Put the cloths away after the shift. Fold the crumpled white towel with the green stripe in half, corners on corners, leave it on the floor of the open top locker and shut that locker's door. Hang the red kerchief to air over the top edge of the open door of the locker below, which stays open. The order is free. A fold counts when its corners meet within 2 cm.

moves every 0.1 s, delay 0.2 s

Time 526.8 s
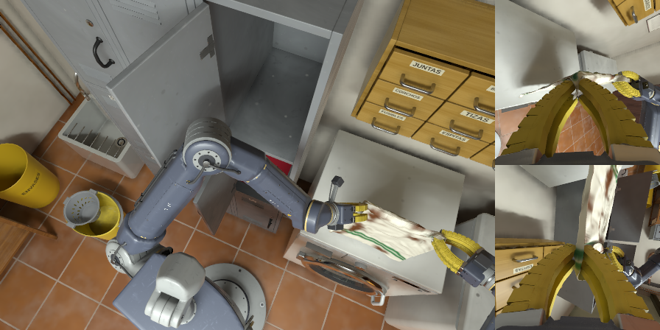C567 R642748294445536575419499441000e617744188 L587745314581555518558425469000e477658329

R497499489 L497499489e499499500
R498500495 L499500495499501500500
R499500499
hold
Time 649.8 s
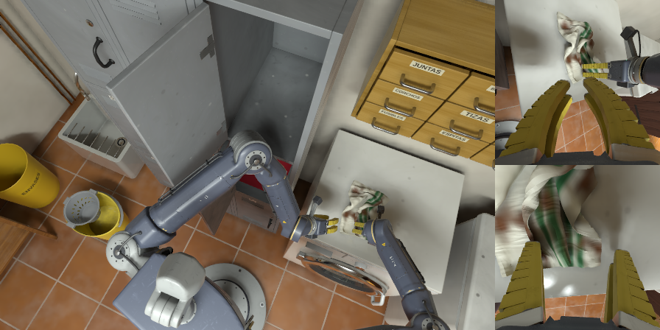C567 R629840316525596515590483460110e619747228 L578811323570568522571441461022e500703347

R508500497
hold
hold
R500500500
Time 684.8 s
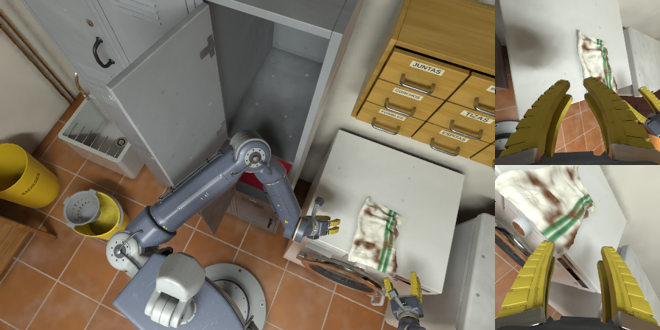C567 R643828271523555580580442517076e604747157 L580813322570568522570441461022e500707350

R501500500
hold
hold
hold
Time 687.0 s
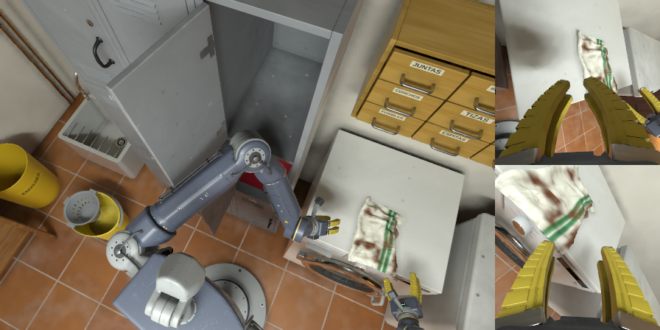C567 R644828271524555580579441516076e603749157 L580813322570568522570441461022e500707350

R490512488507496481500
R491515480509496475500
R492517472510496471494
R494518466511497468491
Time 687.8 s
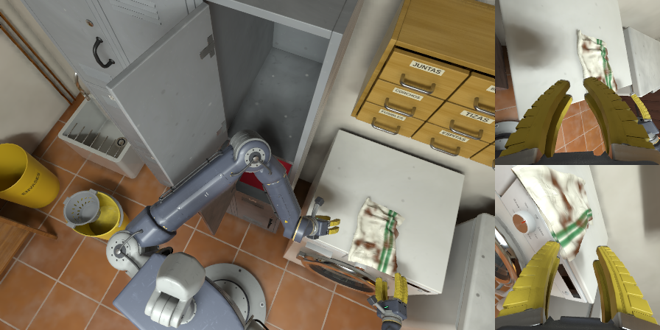C567 R636836267532530590546412513060e581784143 L580813322570568522570441461022e500707350

R494514502506500483500 L500500500
R496514503506501483500
R497515505505502483500
R498514505505502484500e483531514 L500500500
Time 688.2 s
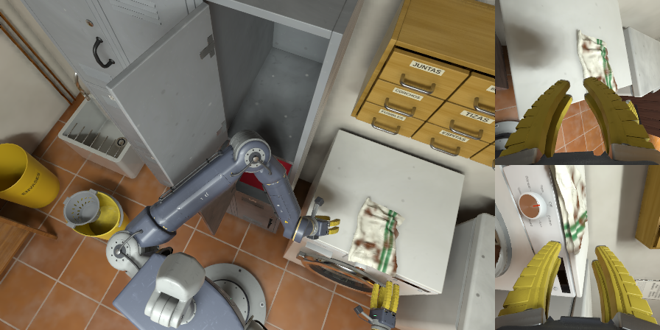C567 R633841267536512593521402505057e572799146 L580813322570568522570441461022e500707350

R499511504504502488500e489522513
R500507503503502492497
R500504502501501496500
hold
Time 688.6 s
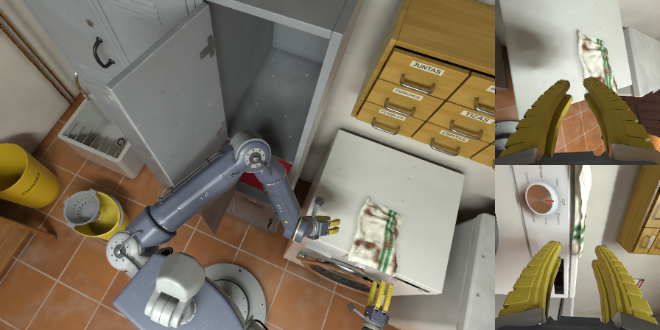C567 R633847269540498592500400498057e566809151 L580813322570568522571441461022e500707350

hold
hold
hold
hold
R500499502498500501504
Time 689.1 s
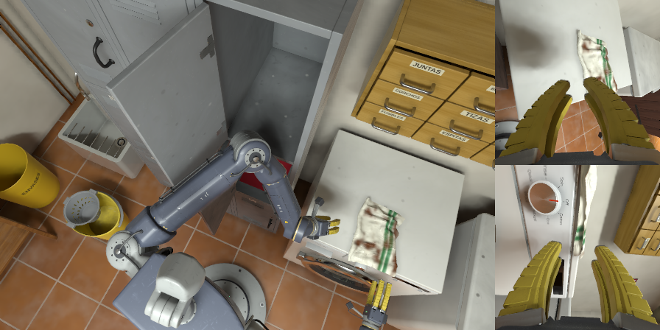C567 R632847269540497592498400498056e566810151 L580813322570568522570441461022e500707350

R501498504496500502508
R502497507492501504500
R502497510489501505509
R502497512487500506500
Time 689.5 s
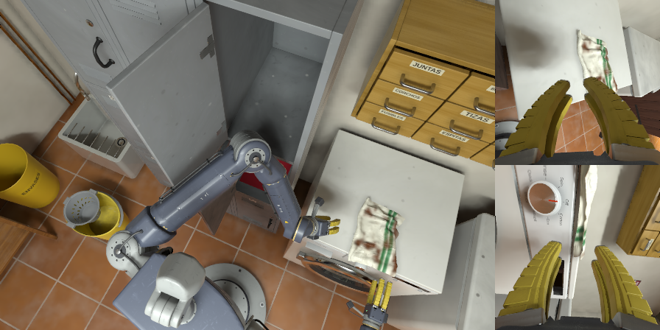C567 R633847271540504591501400504063e567808151 L580813322570568522570441461022e500707350

R502497512488500505500
R503497511491500504500
R503499510494501503500
R504499509
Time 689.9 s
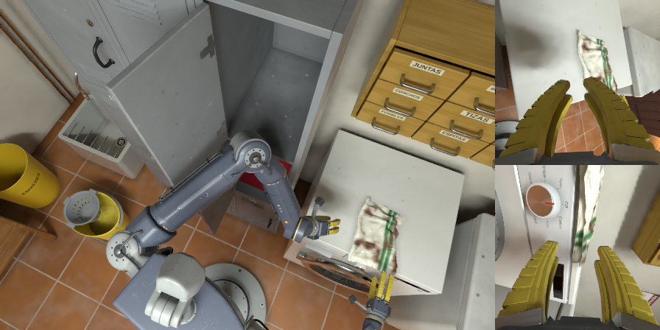C567 R634846276540522589509402520066e571806151 L580813322570568522570441461022e500707350

R503499509
R503500508
R504500508
R503500506
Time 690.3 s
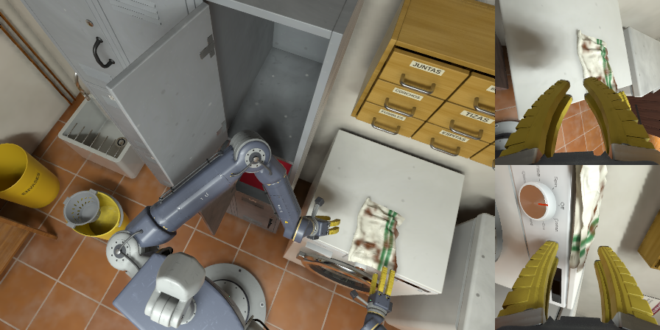C567 R635845280540524588510403522066e572807154 L580813322570568522570441461022e500707350

R502499504500500500486
R500499502
R500498501500500500474
R500498500
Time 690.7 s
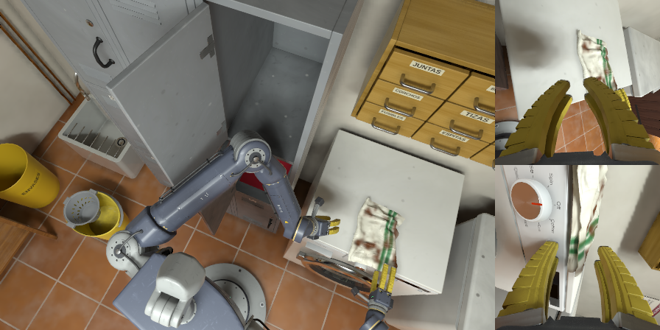C567 R636845282540524588510403522066e573808156 L580813322570568522570441461022e500707350

R500498500500500500464
R500498500
R500497500500500500474
R500497500
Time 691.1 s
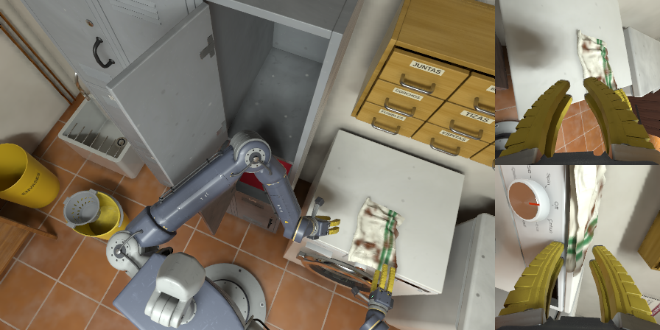C567 R636844282540524588510403522035e573808156 L580813322570568522570441461022e500707350

R500498499500500500491
hold
R500499500
hold
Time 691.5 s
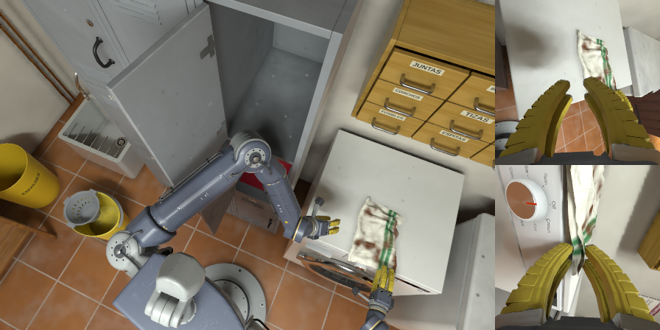C567 R636843281540524588510403522017e573807155 L580813322570568522570441461022e500707350

hold
hold
R500500500500500500483
hold
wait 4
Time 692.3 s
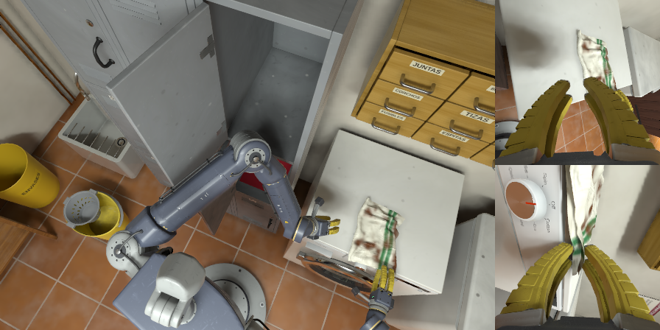C567 R636843282540524588510403522009e573808156 L580813322570568522570441461022e500707350

hold
hold
hold
hold
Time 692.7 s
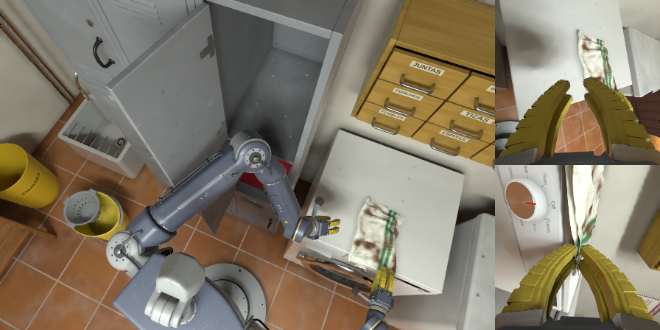C567 R636843282540524588510403522002e573808156 L580813322570568522570441461022e500707350

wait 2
R499500497
R498499495
R497499493
R497499493
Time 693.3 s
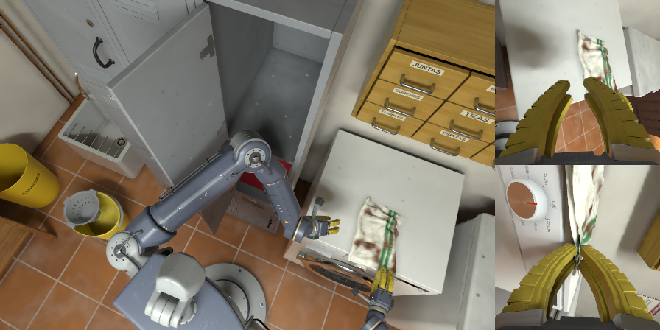C567 R636843280540524588510403522002e573807155 L580813322570568522570441461022e500707350

hold
R499499499500499500513
R500499500
R500498500500500500500
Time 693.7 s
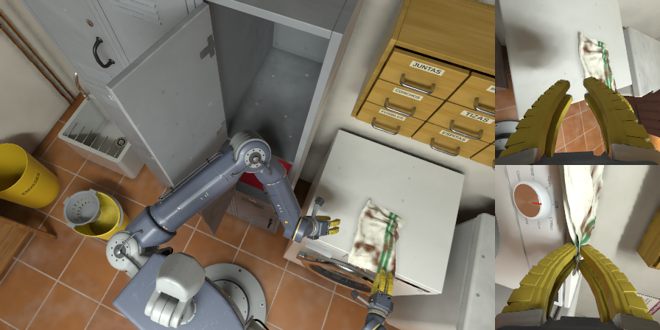C567 R635843279540524588510403522002e572806153 L580813322570568522570441461022e500707350

hold
R500499500
hold
hold
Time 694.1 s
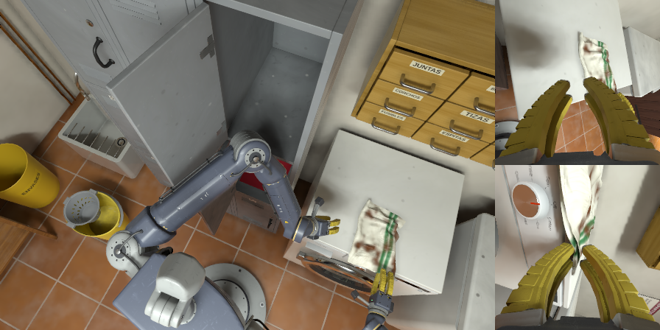C567 R635842279540524588510403522016e572806153 L580813322570568522570441461022e500707350

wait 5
R501501502
R502502504
R502503506
R502502506
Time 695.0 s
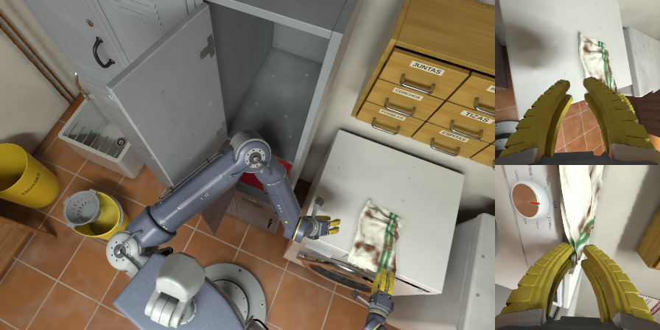C567 R635842279540524588510403522016e573806153 L580813322570568522570441461022e500707350

R502501505
R502500503
hold
hold
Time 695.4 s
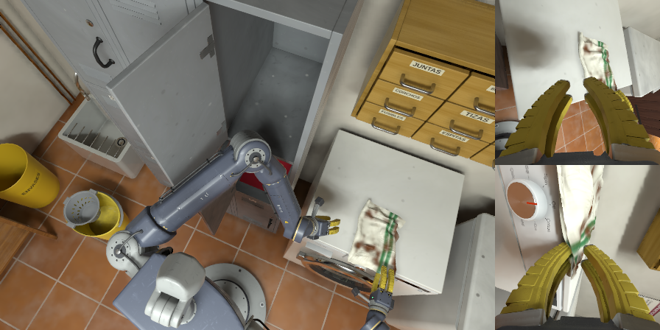C567 R636843281540524589510403522016e574807155 L580813322570568522570441461022e500707350

hold
hold
R500500500500500500484
hold
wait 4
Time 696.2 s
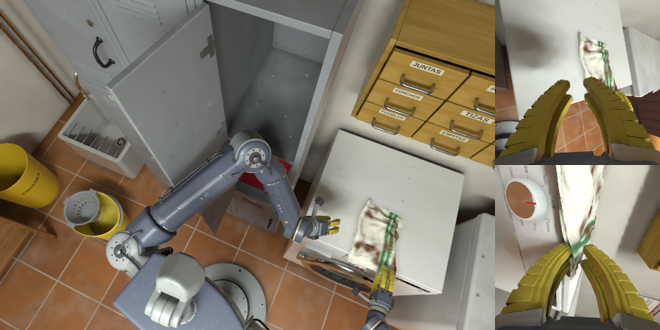C567 R636843281540524588510403522007e574807155 L580813322570568522570441461022e500707350

hold
hold
hold
hold
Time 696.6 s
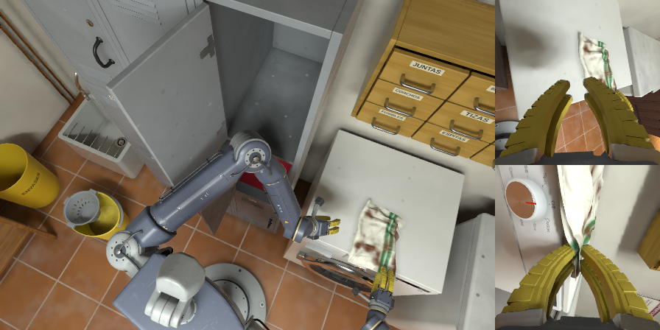C567 R636843281540524588510403522001e574807155 L580813322570568522570441461022e500707350

hold
hold
hold
hold
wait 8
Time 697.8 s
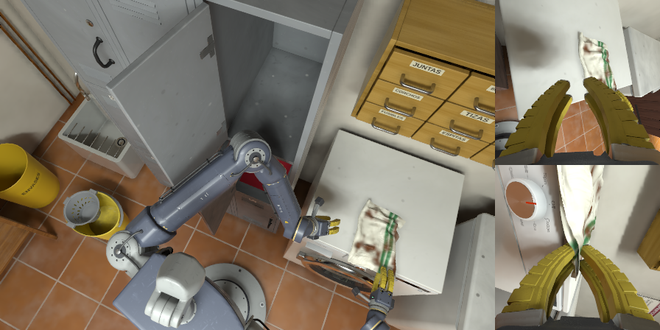C567 R636843281540524588510403522001e574807155 L580813322570568522570441461022e500707350

hold
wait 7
R500497501
R501494501
R501490502501500500500
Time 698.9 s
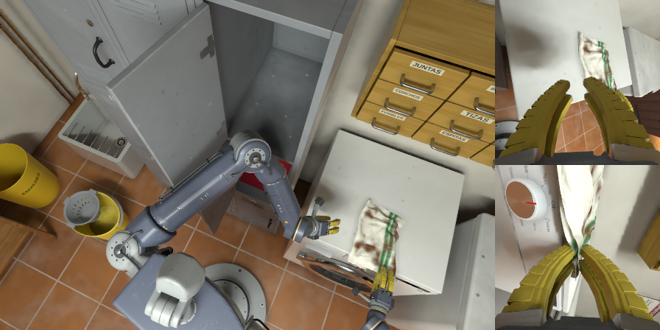C567 R636843282540524588510403522001e574807155 L580813322570568522570441461022e500707350

R502485503
R503479504501500499500
R504475505502500499500
R504472507502500499500
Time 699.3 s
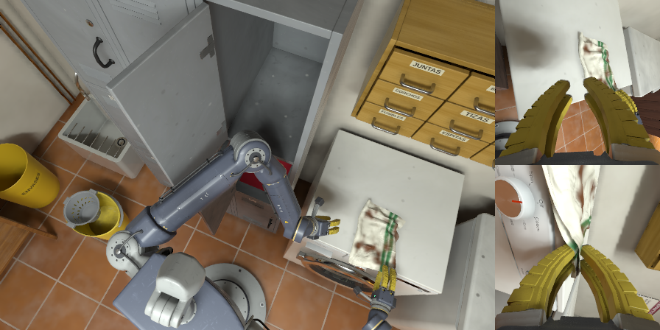C567 R637837283540523589509403521001e574806155 L580813322570568522570441461022e500707350

R505469508502500499500
R505467509502500499500
R505466509503500499500e505500506
R503465510
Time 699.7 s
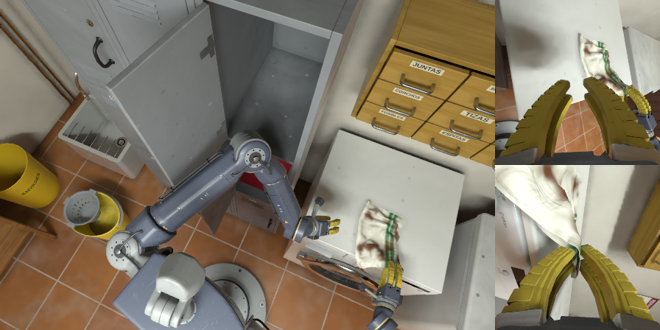C567 R639824286540520589508402518001e577804156 L580813322570568522570441461022e500707350

R503465509502500499500
R502463508502500499500
R501463508502500499500
R500461508
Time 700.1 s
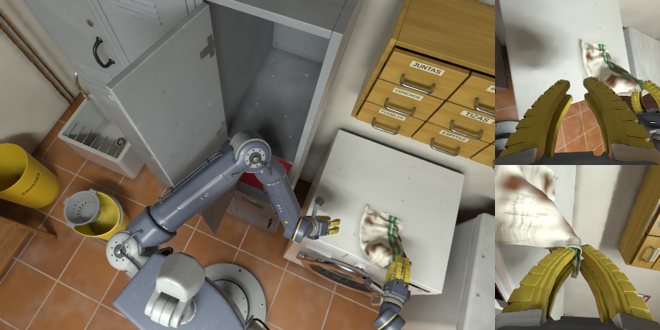C567 R641809290541517590507401515001e579804159 L580813322570568522570441461022e500707350

R500460508501500499500
R500461507501500499500
R499460507502500499500
R499461507
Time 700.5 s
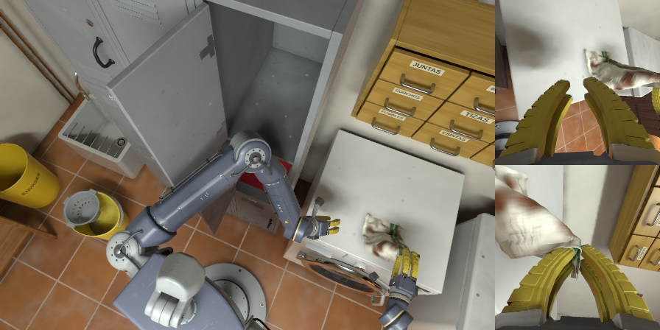C567 R641792293541515590506401514001e584802162 L580813322570568522570441461022e500707350

R500461507502500500500
R500461507
R499461507501500499500
R499461508501500499500
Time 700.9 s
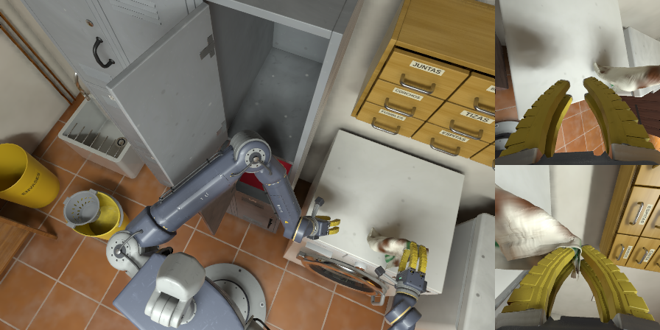C567 R640776296541513590506401512001e590797166 L580813322570568522571441461022e500707350

R500461508
R500465506501499500500
R499471505502499500500
R500479504
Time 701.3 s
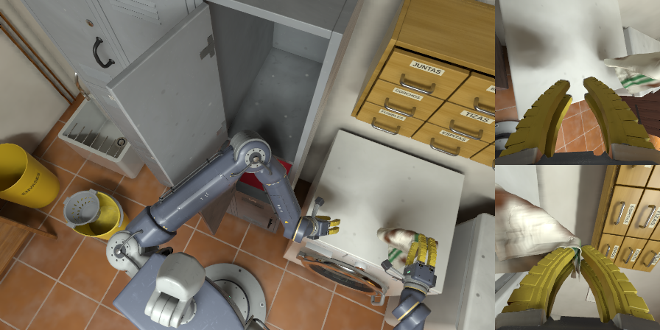C567 R640760299541512591505401511001e597790170 L580813322570568522571441461022e500707350

R500486503501500499500
hold
R500498500
R500500500
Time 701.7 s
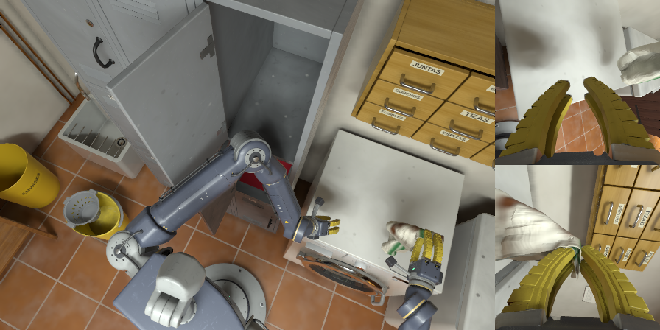C567 R640753300541510591504401509001e599787172 L580813322570568522570441461022e500707350

hold
hold
hold
hold
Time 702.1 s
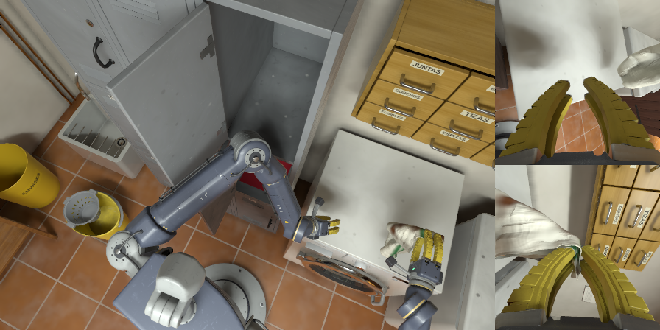C567 R640753300541510591504400509001e599787172 L580813322570568522570441461022e500707350

hold
hold
hold
hold
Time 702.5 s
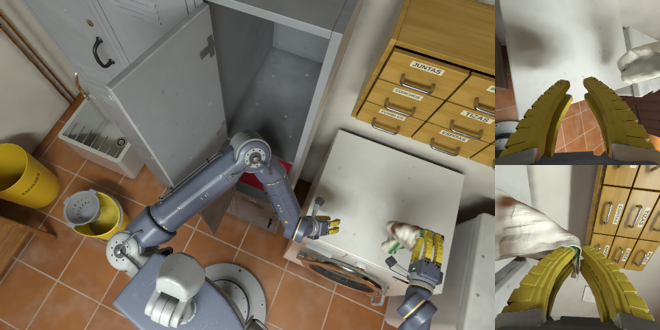C567 R640753300541510591504400509001e599787172 L580813322570568522570441461022e500707350

hold
hold
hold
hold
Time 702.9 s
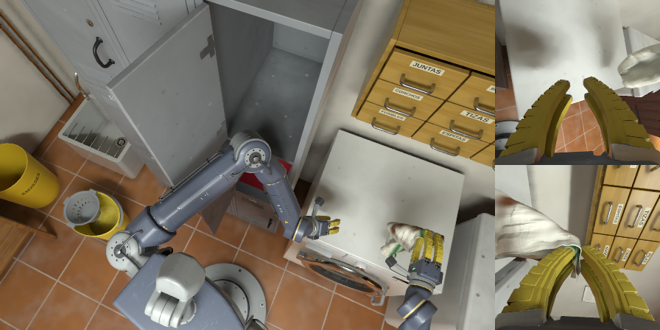C567 R640753300541510591504400509001e599787172 L580813322570568522570441461022e500707350

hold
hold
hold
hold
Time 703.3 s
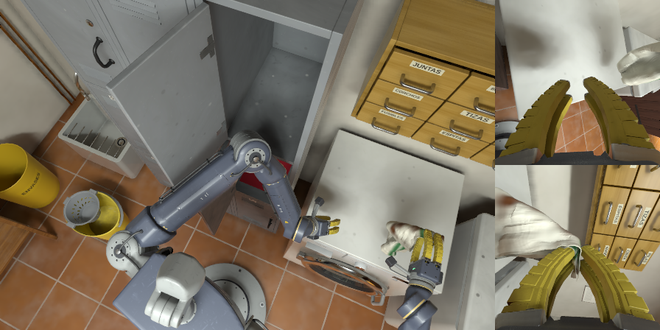C567 R640753300541510591504400509001e599787172 L580813322570568522570441461022e500707350

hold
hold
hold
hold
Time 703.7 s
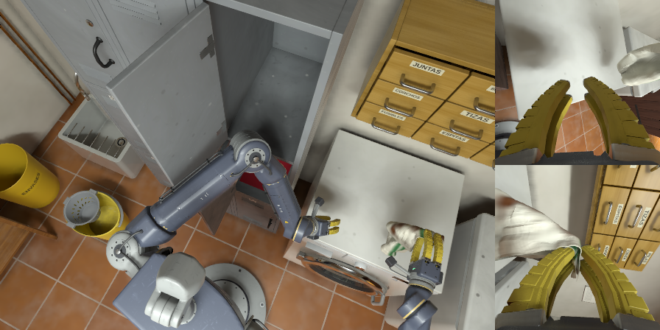C567 R640753300541510591504400509001e599787172 L580813322570568522570441461022e500707350

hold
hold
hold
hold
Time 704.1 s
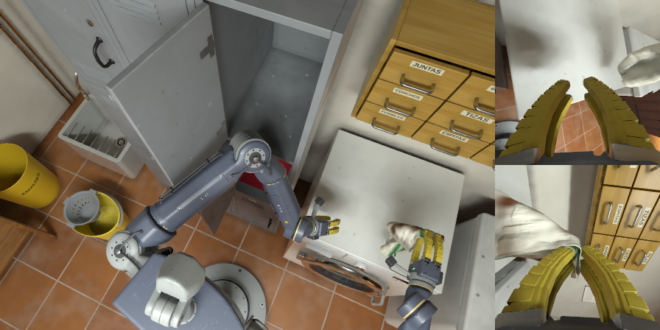C567 R640753300541510591504400509001e599787172 L580813322570568522570441461022e500707350

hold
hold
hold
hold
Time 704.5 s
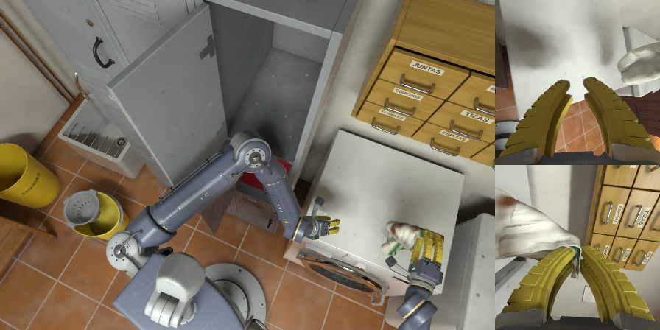C567 R640753300541510591504400509001e599787172 L580813322570568522570441461022e500707350

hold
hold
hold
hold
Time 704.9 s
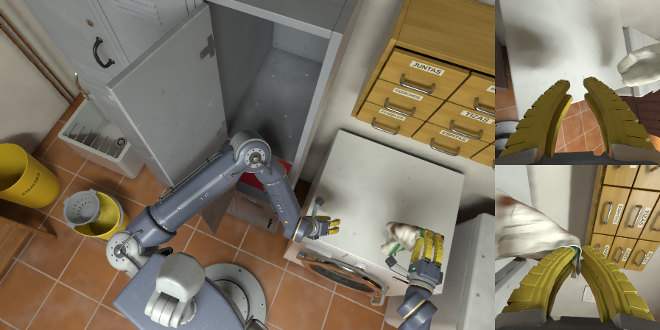C567 R640753300541510591504400509001e599787172 L580813322570568522570441461022e500707350

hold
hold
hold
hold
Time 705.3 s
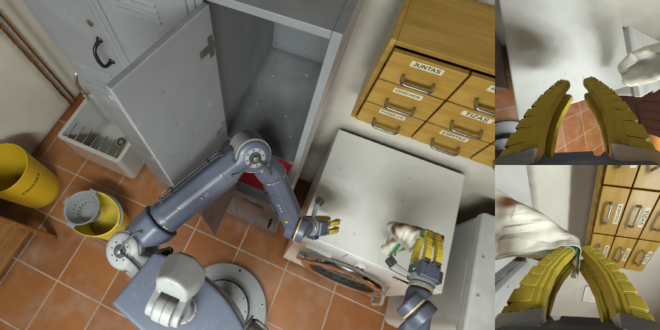C567 R640753300541510591504400509001e599787172 L580813322570568522570441461022e500707350

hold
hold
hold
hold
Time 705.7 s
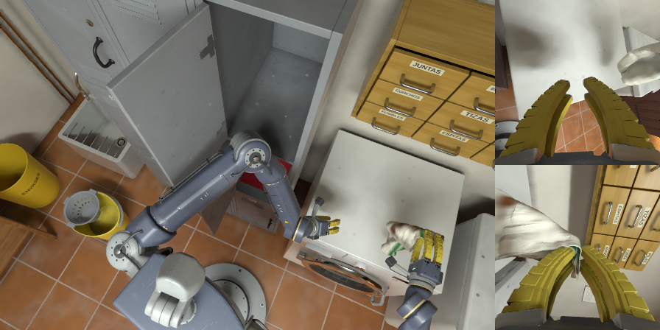C567 R640753300541510591504400509001e599787172 L580813322570568522570441461022e500707350

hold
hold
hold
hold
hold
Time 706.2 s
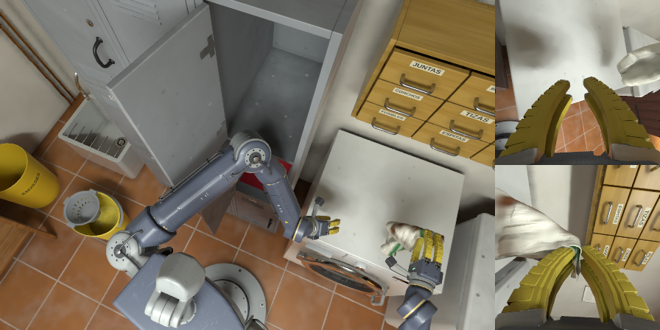C567 R640753300541510591504400509001e599787172 L580813322570568522570441461022e500707350

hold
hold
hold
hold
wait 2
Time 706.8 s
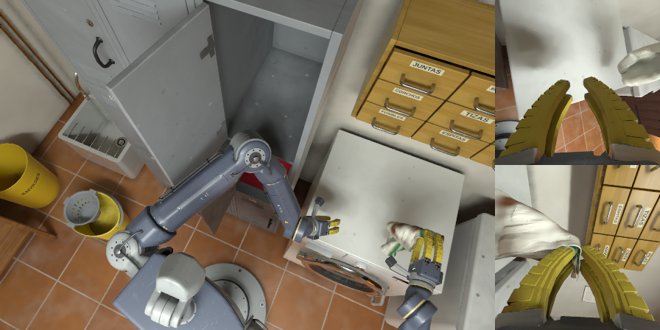C567 R640753300541510591504400509001e599787172 L580813322570568522570441461022e500707350

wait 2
R499498501
R498495501
R496492502
R495489502500499500500
R494486503
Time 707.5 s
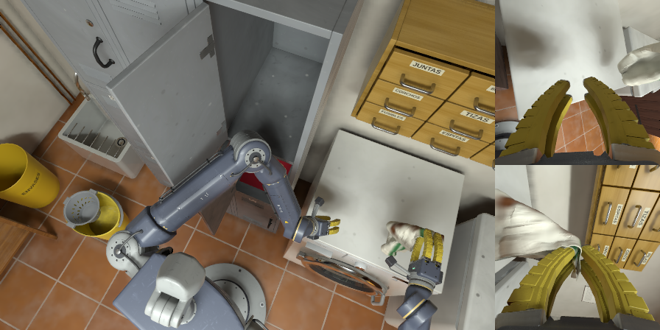C567 R640752300541510591504400509001e600787172 L580813322570568522570441461022e500707350

R492483504500498500500
R490480506500498500500
R489477506500498500500
R488474507500497500500
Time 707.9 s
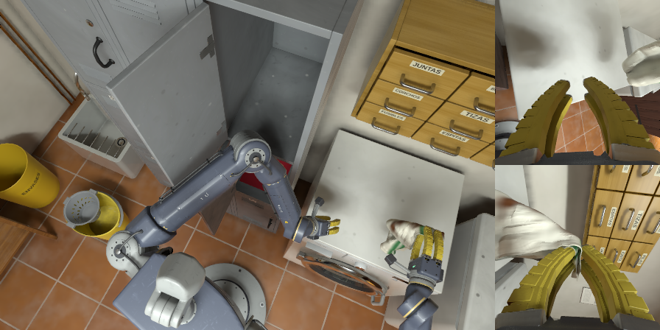C567 R637746302539510592504400509001e603783174 L580813322570568522570441461022e500707350

R486471507500497500500
R486469507500497500500
R485468508500497500500
R485468508500497500500
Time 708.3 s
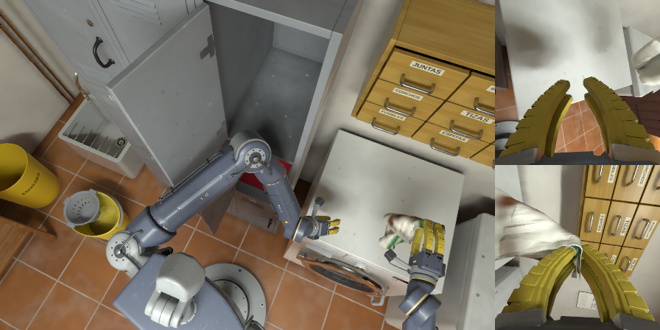C567 R631735305536510593503401509001e608775179 L580813322570568522571441461022e500707350

R485468508500497500500
R485468508500497500500
R485468508500497500500
R485469508500497500500
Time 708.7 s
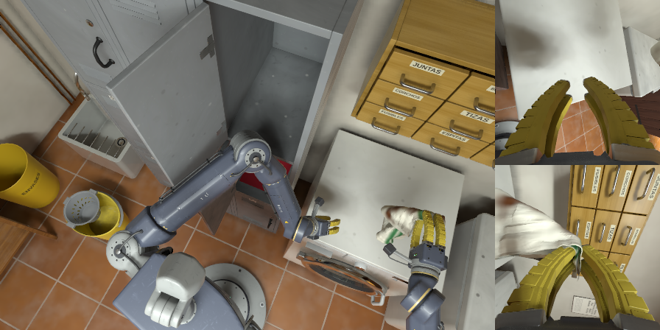C567 R625721308532510594503401510001e613768186 L580813322570568522571441461022e500707350

R486469507500497500500
R487472507500497500500
R489475506501497500500
R490479505
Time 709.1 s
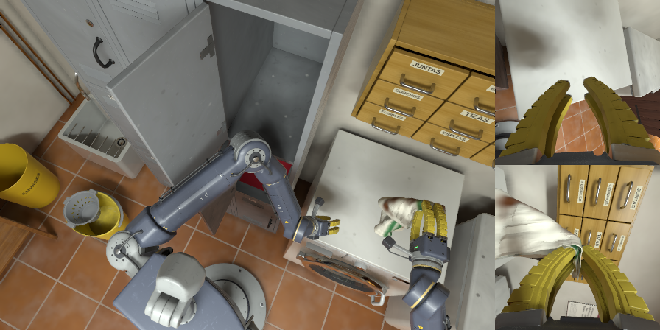C567 R619708312528511595503401510001e616760195 L580813322570568522571441461022e500707350

R491482504500498500500
R493485504
R495488503
R496491502501499500500
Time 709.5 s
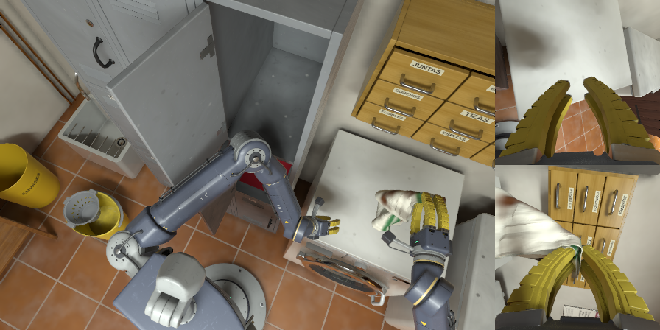C567 R615699314525510596502401510001e618756201 L580813322570568522571441461022e500707350

R497493501
hold
hold
hold
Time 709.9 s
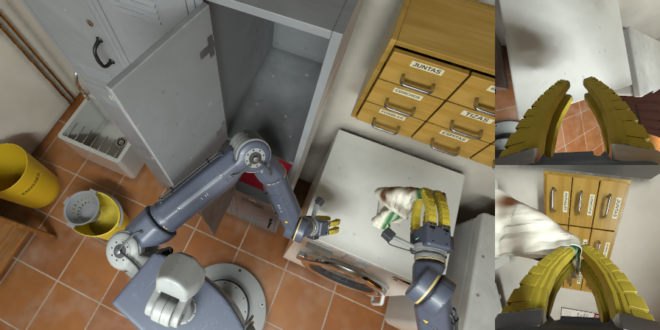C567 R613696315524510596502400510001e619754203 L580813322570568522570441461022e500707350

hold
hold
hold
hold
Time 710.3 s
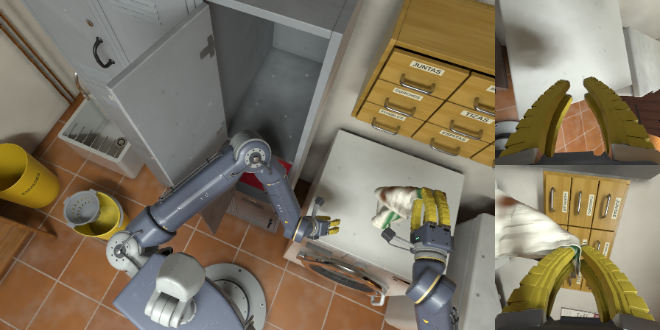C567 R613696315524510596502400510001e619754203 L580813322570568522570441461022e500707350

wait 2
L498494498500499500496
L497487496500498499500
L494476492500497499500
R500500500499500500500 L492466489500496499500e496469487
